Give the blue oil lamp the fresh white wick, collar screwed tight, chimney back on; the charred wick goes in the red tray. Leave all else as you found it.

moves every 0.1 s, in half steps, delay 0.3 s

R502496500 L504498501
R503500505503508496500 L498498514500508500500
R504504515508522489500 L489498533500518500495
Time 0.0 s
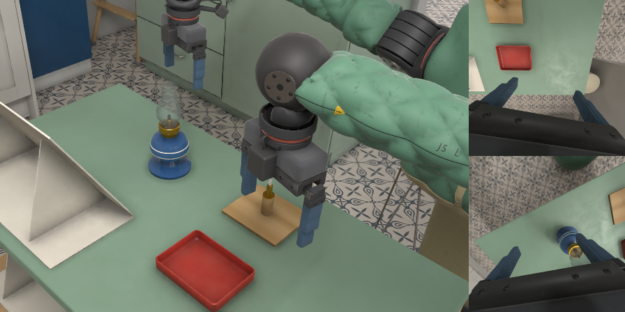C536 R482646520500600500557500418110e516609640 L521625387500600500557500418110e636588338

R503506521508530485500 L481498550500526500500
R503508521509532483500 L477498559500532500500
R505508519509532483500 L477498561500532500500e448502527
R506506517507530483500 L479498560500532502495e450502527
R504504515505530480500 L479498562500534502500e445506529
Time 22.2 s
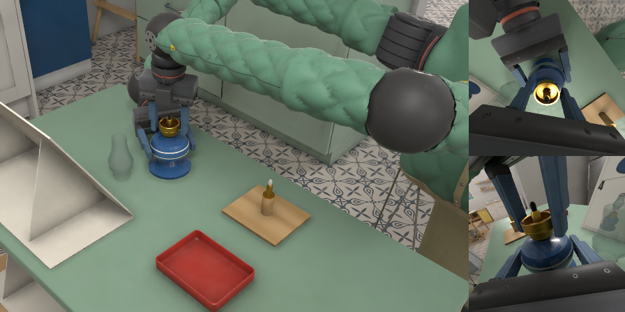C536 R478675490535518408407500464088e518631647 L476665495500600500596500471054e567592407

L502496500500610500500e487536506
L502498498500608500500
L504496501500610500500e489534506
L504498499500608500500
L502496500500610500500e488532510
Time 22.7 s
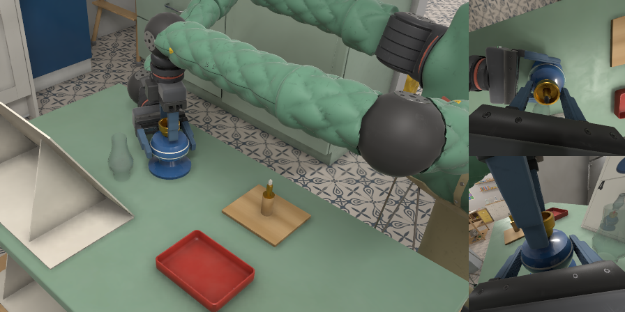C536 R478675490535518408407500464088e518630647 L476665495500600500522500402054e566600405

L502498498500608502500
L504496501500608502500e491530507
L502496500500610500500e493524509
L502498500500610500500
L502498498500610500500e490526511
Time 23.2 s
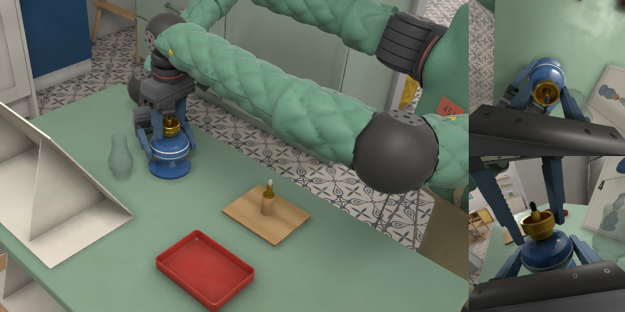C536 R478675490535518408407500464088e518630647 L476665494500600500427500431054e565607403

L504496499500608500500
L504496501500608502500e490524511
L502498500500608502500
L502496498500608500500e492522511
L502498498500584500500
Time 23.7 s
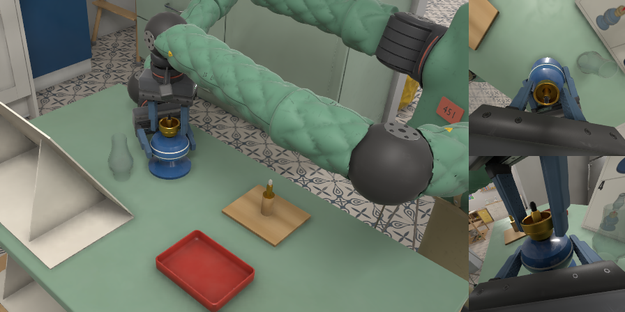C536 R478675490535518408407500464088e518630647 L476665495500600500405500530054e564612403

L502496500500540500500
hold
L504496501
hold
L504496499500500502478
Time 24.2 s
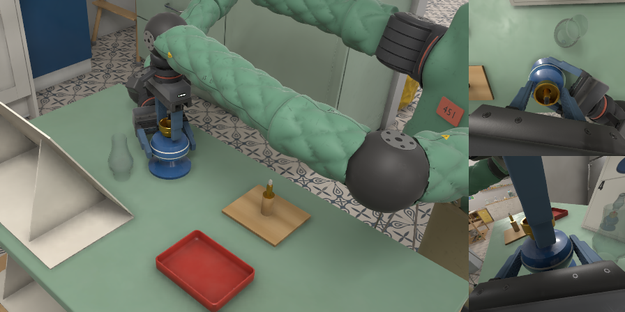C536 R478675490535518408407500464088e518630647 L476665495500600500446500584054e563615403

hold
hold
hold
L502498500500474500500
L502498500500430500500e494498515
L502498500500400500500
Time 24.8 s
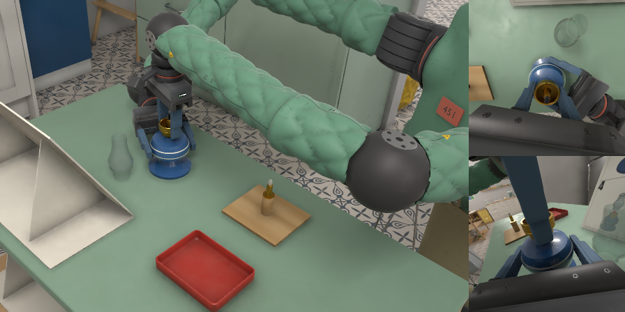C536 R478675490535518408407500464088e518630647 L476665495500600500446500584043e564615402

L502498500500392500500e496494514
L502498498500392500500
L502498498500392500500e496496512
L502498498500392500500e496490514
L502498500500390500500
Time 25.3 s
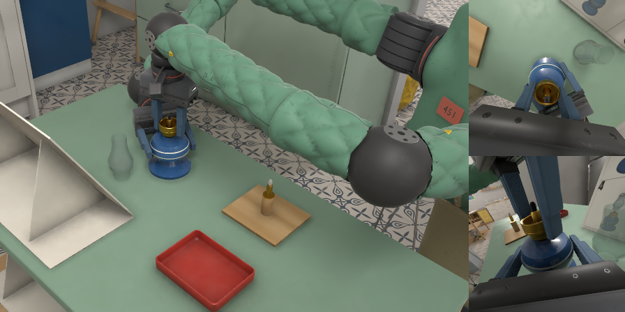C536 R478675490535518408407500464088e518630647 L476665495500600500406500533043e564612403

L502498500500392500500e496492516
L502498500500394500500
L502498500500392500500e498488514
L502498498500390500500
L502498500500392500500
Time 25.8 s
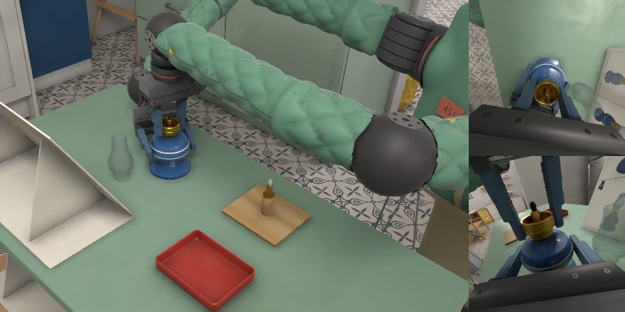C536 R478675490535518408407500464088e518630647 L476665495500600500425500434043e565607404

L502498500500392500500e495490518
L502498500500392502500
L502500500500392502500e497484518
L502500498500392500500
L502500500500394500500e497484520
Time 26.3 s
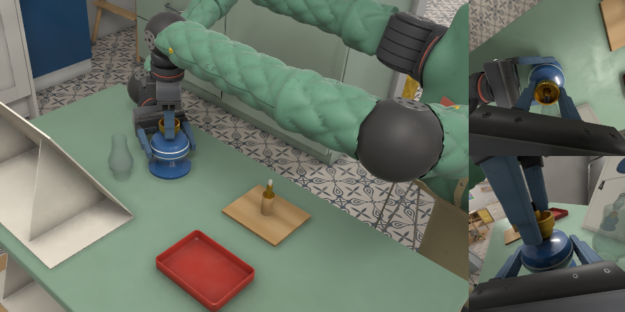C536 R478675490535518408407500464088e518630647 L476665495501600500519500402043e565601405

L502500500500392500500
L502500500500392500500e497482522
L502500500500390500500
L502500500498392500500e498480526
L502500500498418500500
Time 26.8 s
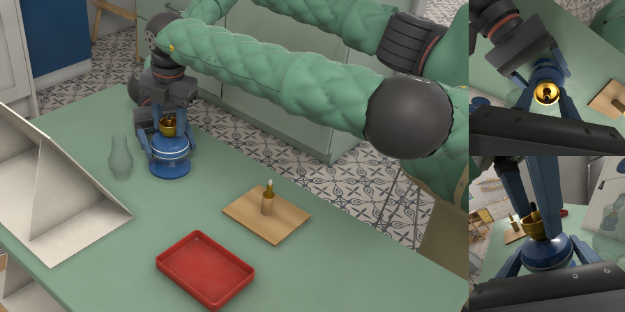C536 R478675490535518408407500464088e518630646 L476665495500600500594500466043e567594407

L502500500500462500500
L502500500500490502510
hold
L502500500500502500500
hold
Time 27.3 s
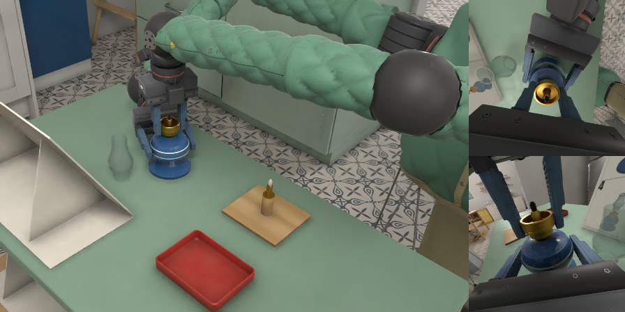C536 R478675490535518408407500464088e518630646 L476665495501600500589499545043e568587410

L504496499500526500500
L504496499500570500500e488532500
L502496498500600500500
L502496500502608500500e486544498
L504498501502610500500
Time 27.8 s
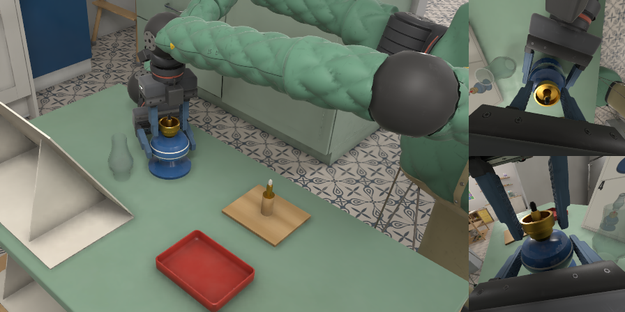C536 R478675490535518408407500464088e518630647 L476665495501600500592500538053e568588409

L504496501500612502500e486542502
L502498500500608500500
L502496500500610500500e487538504
L504498499500608500500
L504496499500608500500e489532506
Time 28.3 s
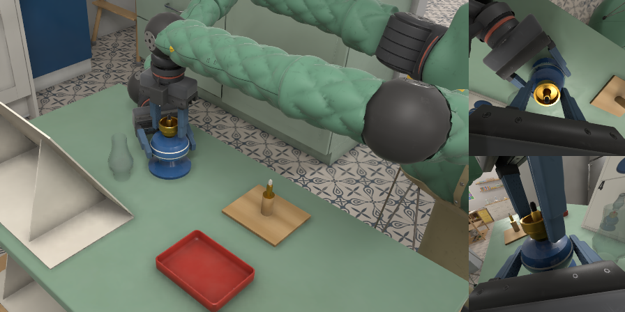C536 R478675490535518408407500464088e518630647 L476665495500600500582500443053e566596406

L502498498500608500500
L502496500500606502500e489532508
L502496500500610500500
L502498498500608500500e488528510
L502498498500608500500
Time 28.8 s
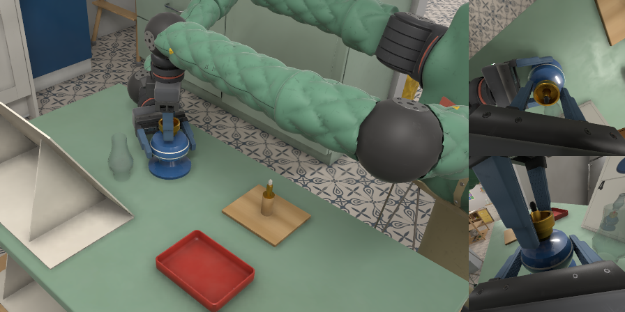C536 R478675490535518408407500464088e518630647 L476665494500600500491500400053e565604404

L504496499500610502500e491528507
L504498501500608500500
L502496500500608500500e490524513
L502496500500608500500
L504496499500610500500e493522509
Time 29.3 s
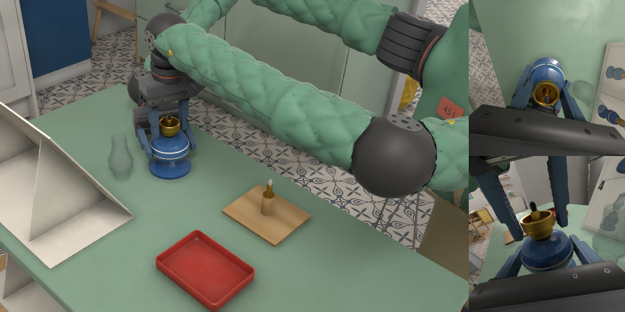C536 R478675490535518408407500464088e518630647 L476665494500600500409500458053e564609403

L504498501500610500500
L502496500500610502500e492520511
L502498500500582502500
L502496498500536500500
L504496499500510500500
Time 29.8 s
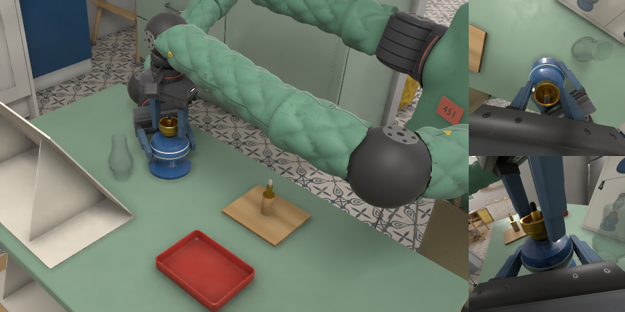C536 R478675490535518408407500464088e518630647 L476665495500600500418500558053e564614403

hold
hold
L502494500
L502492500500500500478
L502492500
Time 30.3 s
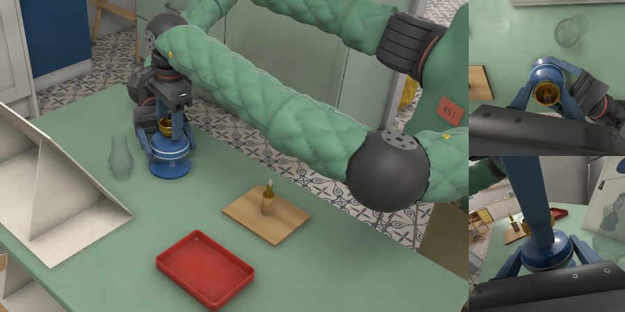C536 R478675490535518408407500464088e518630647 L476665494500600500446500584053e564615403

hold
hold
hold
hold
L502496500500492500500
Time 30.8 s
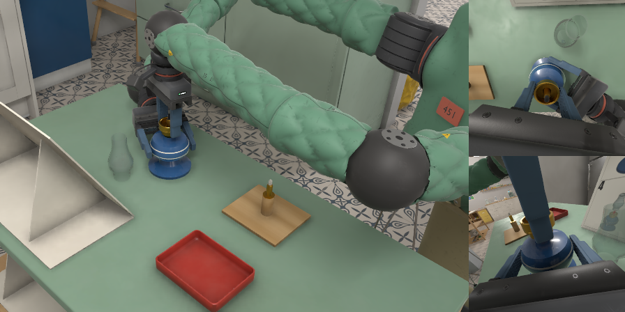C536 R478675490535518408407500464088e518630647 L476664495500600500446500584044e563614403

L502496500500454500500
L504496501500414500500e496496512
L504496501500394500500
L502496500500390500500e496492514
L502496500500392500500
L502496500500394500500e496494514
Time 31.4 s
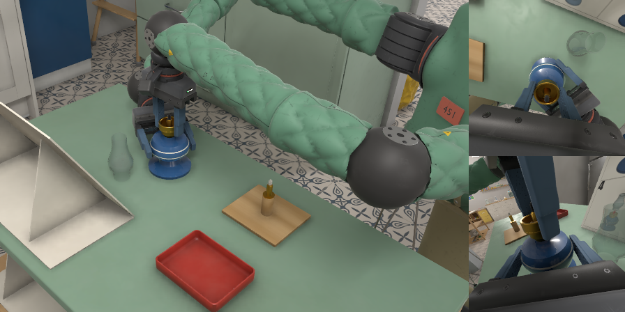C536 R478675490535518408407500464088e518630647 L476664494500600500410500543044e564613403

L502496500500390500500
L502496500500390502500e498490512
L502498500500392502500
L502498500500392500500e496490516
L502498500500394500500
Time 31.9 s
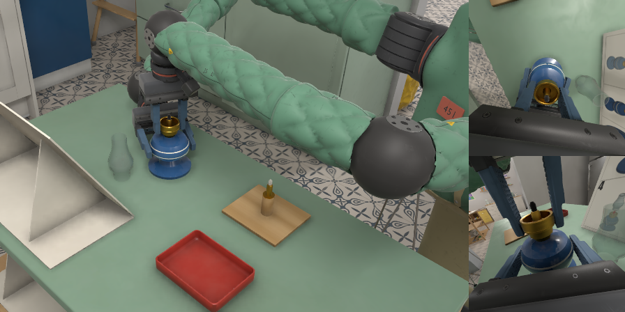C536 R478675490535518408407500464088e518630647 L476664494500600500412500452044e564609403

L502498500500394500500e495488518
L502498500500392500500
L502498500500392500500e497484518
L502498500500394500500
L502498500500390500500
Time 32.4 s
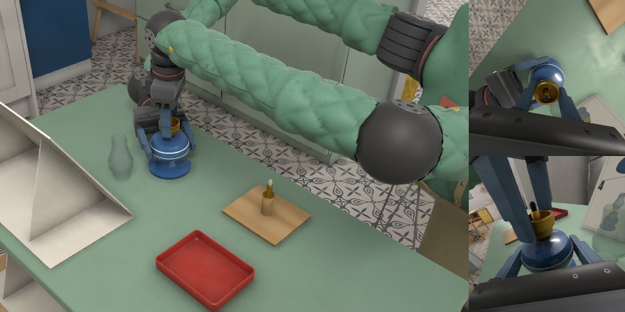C536 R478675490535518408407500464088e518630647 L476664495500600500507500400044e565602404

L502498500500394500500e497486518
L502498498498392500500
L502498498498390500500e499480522
L502498498500390500500
L502498498500392500500e499480522
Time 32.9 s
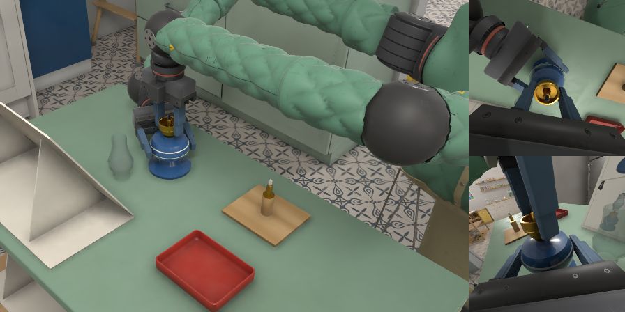C536 R478675490535518408407500464088e518630647 L476664495501600500589500454044e567595407

L502498500500398500500
L504498501500438502500
L502498498500482502500
L502494498
L504488501
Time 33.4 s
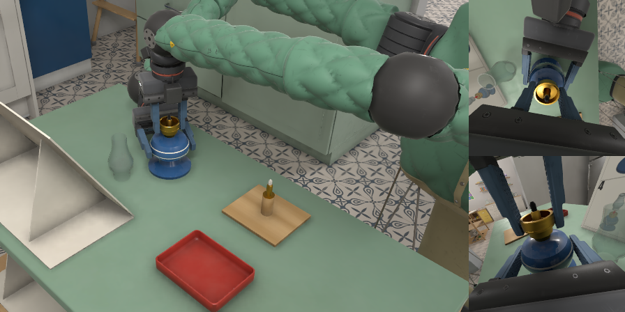C536 R478675490535518408407500464088e518630647 L476664495500600500592500538044e568588409

L504488501500500500500
hold
hold
L502472498500504500500
L502444498500510500500e498490516
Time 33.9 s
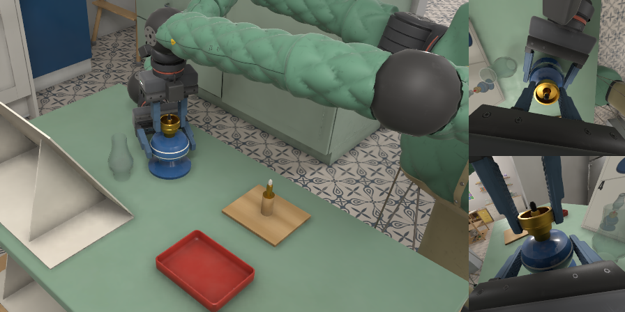C536 R478675490535518408407500464088e518630647 L476663495500600500591500542044e569587409

L502428498500512500500e501482518
L505430497500512500500
L511456479500510500500
L522490457500510500500
L529524436500512500500
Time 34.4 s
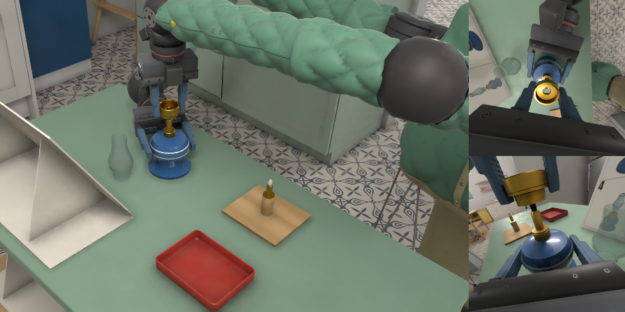C536 R478675490535518408407500464088e518630647 L476651495500600500594500535044e570582410

L533552424500512500500e515530439
L535568424500510500500e515536439
L532570430500510500500e512542443
L529576438500510500500e509548449
L526584443500512500500e504552458
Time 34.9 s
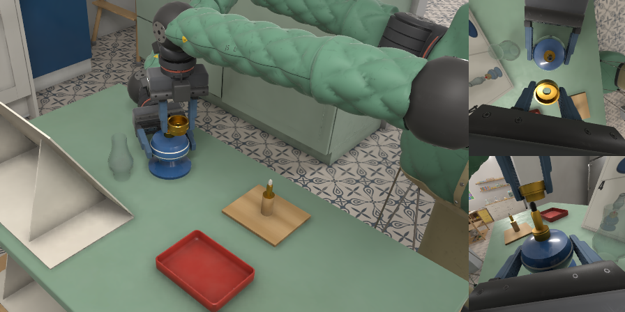C536 R478675490535518408407500464088e518631647 L482657479500600500597500525044e576583397

L520584460500512500500
L513582478500510500500
L505562491500506500500
L505542497
L504516501
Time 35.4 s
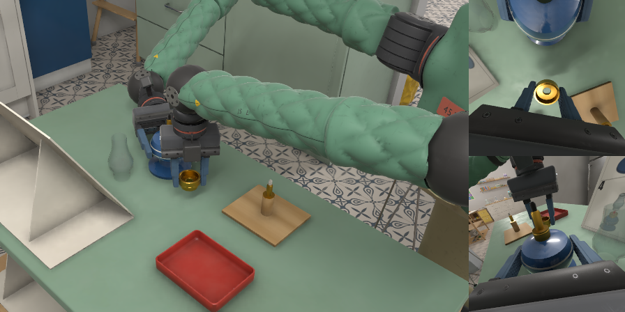C536 R478675490535518408407500464088e519630647 L488679465500600500599500514044e580593382

L504502501
hold
hold
L502496500500500500516
hold
hold
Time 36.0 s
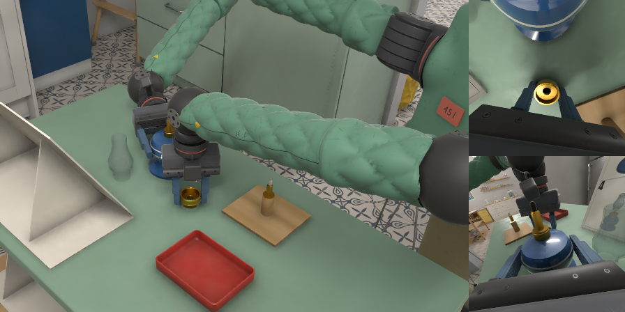C536 R478675490535518408407500464088e518630647 L489688464500600500599500513044e579599381

hold
L502494498
L502472498e494492511
L502448502502500500495e499482510
L496432516510498501500e499492504
L490426529520496503489e500506498
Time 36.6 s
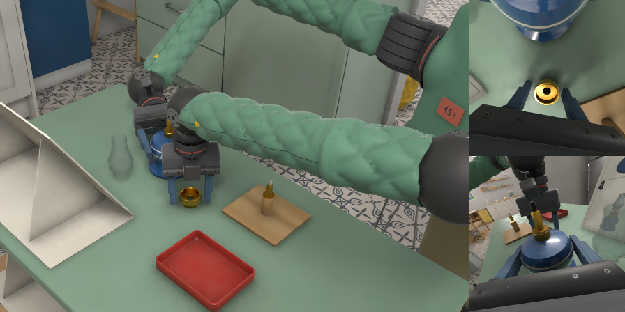C536 R478675490535518408407500464088e518630647 L489687464500600500599500513060e579599381

L486428542528496504500
L480432554531494507494
L477438559533494507500
L477438561534494505497
L477440563533494507500e482534510
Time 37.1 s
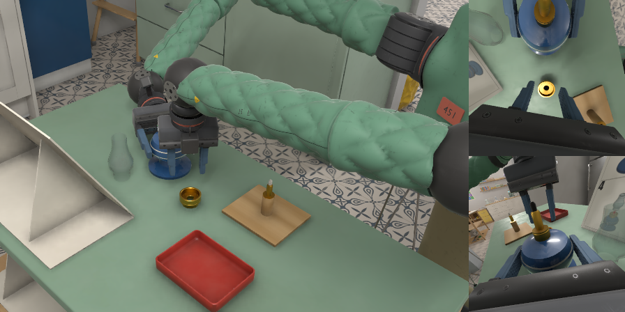C536 R478675490535518408407500464088e518631647 L486670471498599514599500515049e581596380

L476448567535494507500e480540511
L477476563533494507500e476554513
L478502555531494507500
L487526534520496505500
L498538512508498503500
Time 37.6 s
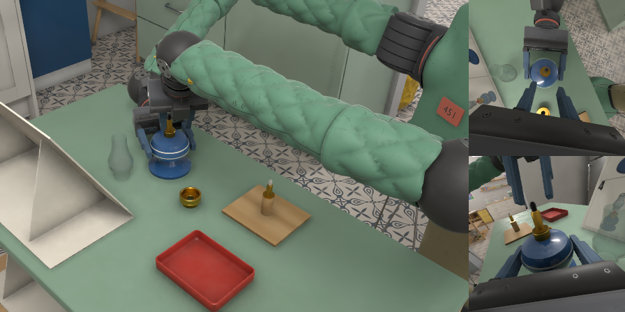C536 R478675490535518408407500464088e518630647 L479655488491590543598500521040e579603380

L504524503
hold
hold
L504498499500500500460
hold
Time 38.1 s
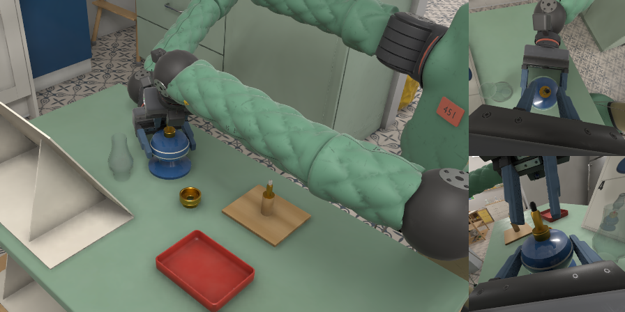C536 R478675490535518408407500464088e519630647 L476661496487582556597500524040e577613379

hold
L502496500
hold
hold
L502492498
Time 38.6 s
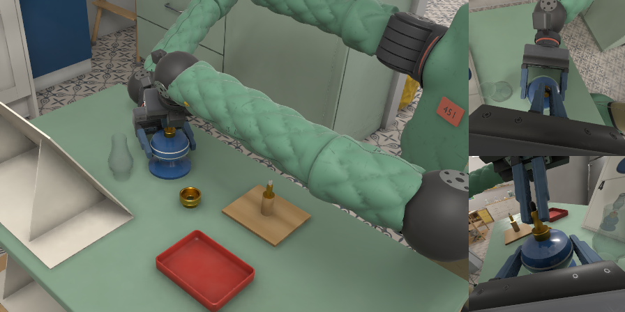C536 R478675490535518408407500464088e519630647 L476661496487582556597500524011e577614379

L502470498
L502446498
L505430497496500499500e495466518
L507424491488500498500e497448524
L512432469479500495500e500434526
L518450444471500492500
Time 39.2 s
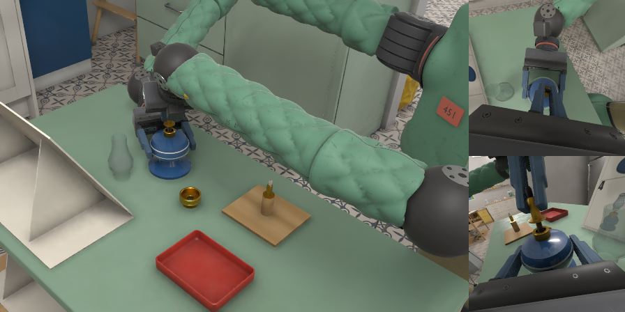C536 R478675490535518408407500464088e519630647 L476655496487582556597500524010e577611379

L523476423465500493500
L527506413465500493500
L527524411465500491500e512470502
L529532413465500491500e507472505
L528536419465500491500e505478507
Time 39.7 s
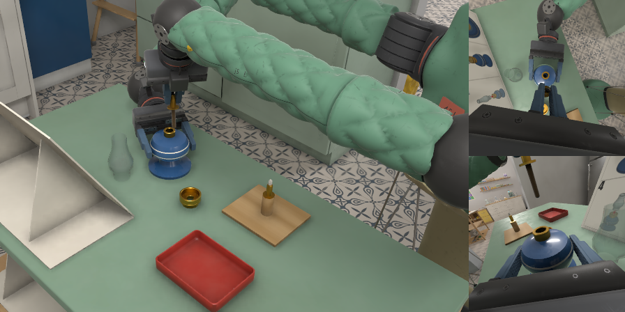C536 R478675490535518408407500464088e518630647 L479641484491593537597500524010e581592382

L526540417463500491500e501484510
L526542419463500491500e498486512
L526544421465500493500e496488514
L526546421465502493500e494490515
L525546423465502491500e490496517
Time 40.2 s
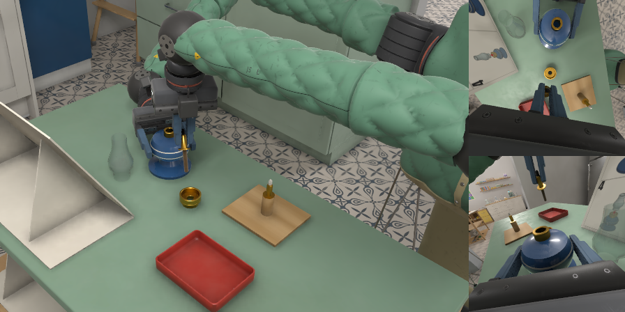C536 R478675490535518408407500464088e518630647 L486651461499600504597500524010e586583380

L525546423463500491500e487498520
L525548425465500493500e485500522
L523550426465500493500
L522550428465500491500
L521550438469500491500
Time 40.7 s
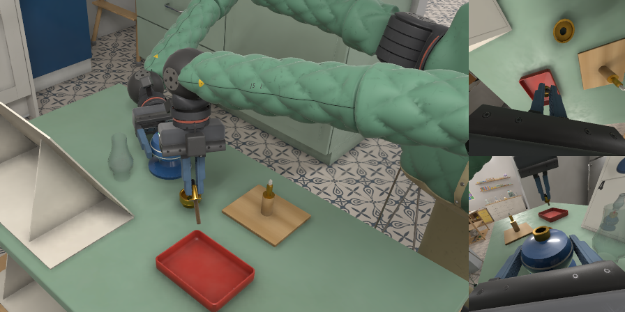C536 R478675490535518408407500464088e519631647 L493665437508595468597500523010e587578382

L517550454475500494500
L510544475484500498500e473524520
L505534493e478524515
L502516500e485520508
L502504500
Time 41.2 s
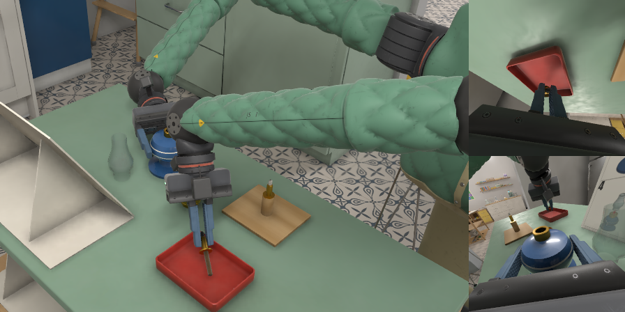C536 R478675490535518408407500464088e519630647 L498680421514581444597499524010e584580386

hold
hold
L502496500500500500525
hold
hold
hold
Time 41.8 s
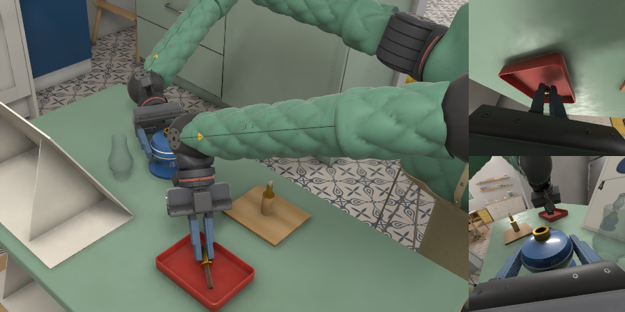C536 R478675490535518408407500464088e518630647 L498683420514581443597500524010e583581386

L504494501
L506474503502500500500
L511452510508502503504
L530446531518504505500
L549452550527506506500e536486463
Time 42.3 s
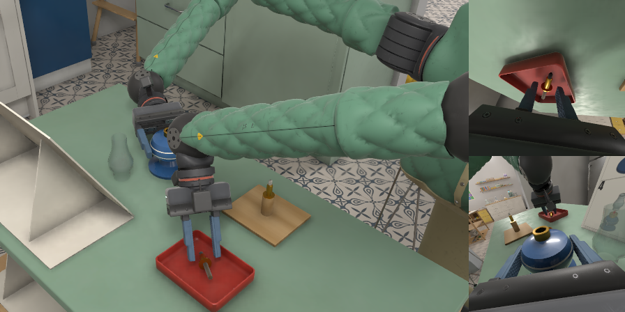C536 R478675490535518408407500464088e518630647 L498683421514581443597500524035e583581387

L558454563533506507500e540488457
L559456567535506507505e539500453
L561460567536508505500e535510453
L561462567534508505500e533514454
L563464568534506505500e528518458
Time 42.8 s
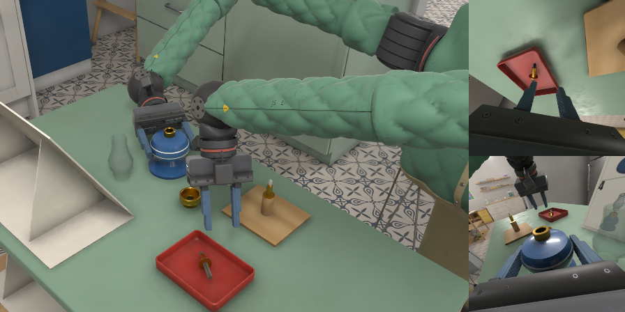C536 R478675490535518408407500464088e518631647 L508670433507592462598500519045e596574375

L563466568536506503500e526524457
L554478558530506502500
L542492544522504501500
L524498528514502500500
L509496509
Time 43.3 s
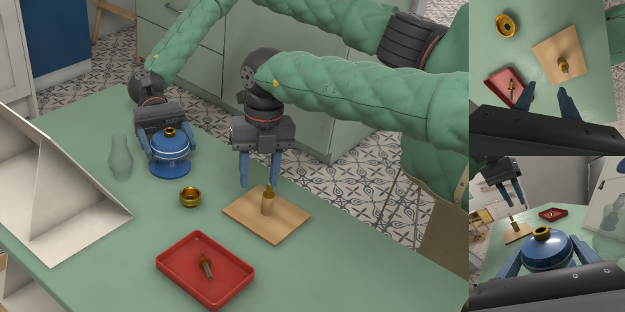C536 R478675490535518408407500464088e518630647 L523661450501599489599500513044e605575364

hold
hold
hold
hold
L502500498
hold
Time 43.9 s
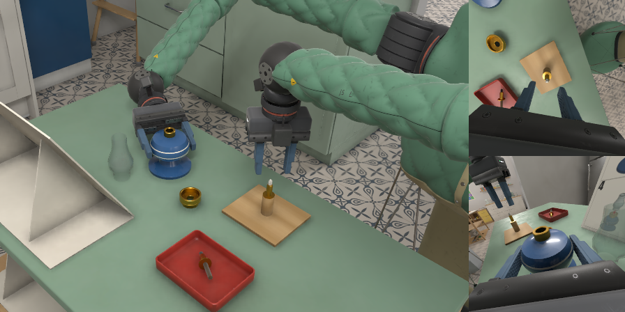C536 R478675490535518408407500464088e518630647 L528660456500600500599500511044e607578361

hold
hold
L502516502500500500497
L501534504
L501544504
L503544505502500502494e479526505
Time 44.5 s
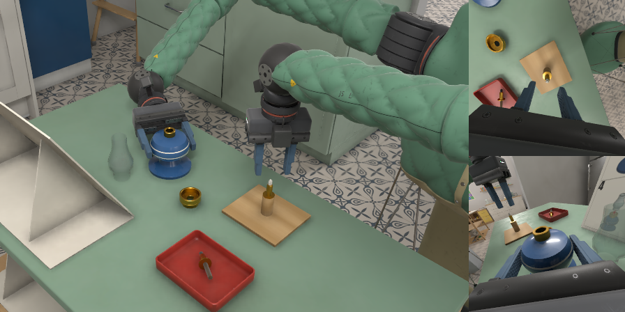C536 R478675490535518408407500464088e518630647 L528660456500600500599500511044e607578361

L504538503e483522506
L504528501500500500500
L502514500
L502502500
hold
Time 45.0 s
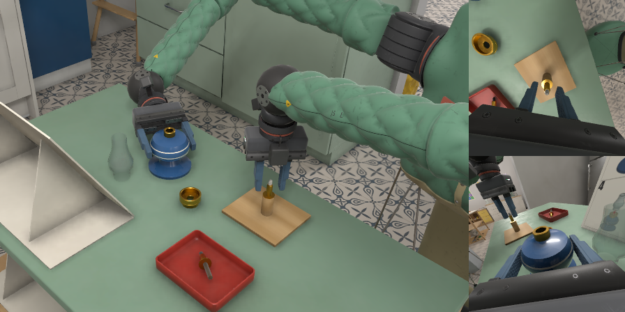C536 R478675490535518408407500464088e518630647 L528672457500600500599500511035e604583361

hold
L502496500500500500464
hold
hold
hold
hold
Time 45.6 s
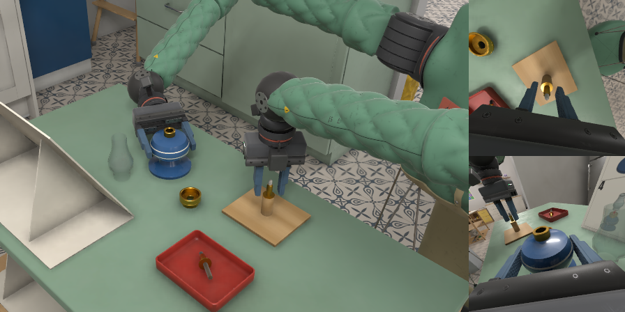C536 R478675490535518408407500464088e518631647 L528674457500600500599500511035e603585361

hold
L502492498
L502470498
L502444500
L502426500
L497422504e504472513
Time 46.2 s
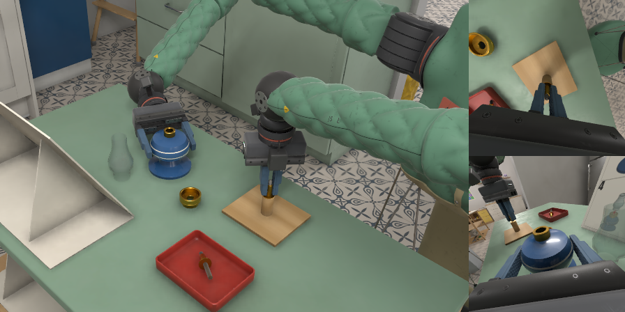C536 R478675490535518408407500464088e518631647 L528673457500600500599500511010e603584361

L473426520e483472532
L448438539
L428456554
L420474561
L414484564e424510580
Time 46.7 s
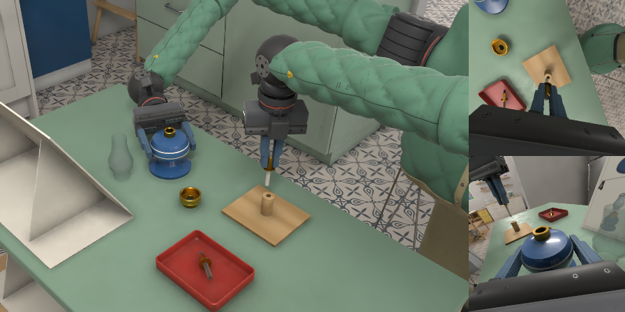C536 R478675490535518408407500464088e518631647 L523654460500600500599500511010e602575367

L416488563e428512583
L416492563e429520585
L416496563e429528589
L416498561e435530590
L418500561e436534594
